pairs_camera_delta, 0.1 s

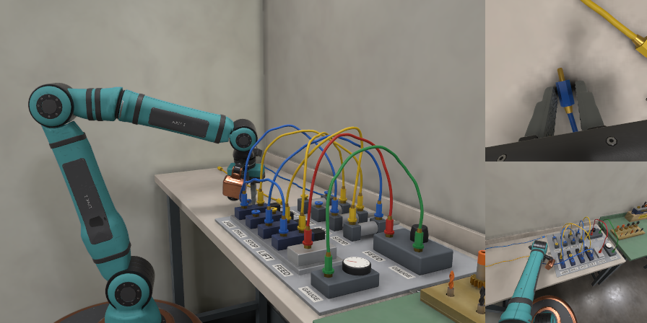R 19 123 1492, 8 91 41, 96 4 -27, 24. Camera 453, -2 -98 -21

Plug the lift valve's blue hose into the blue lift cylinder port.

position x=+0 y=+0 z=+0
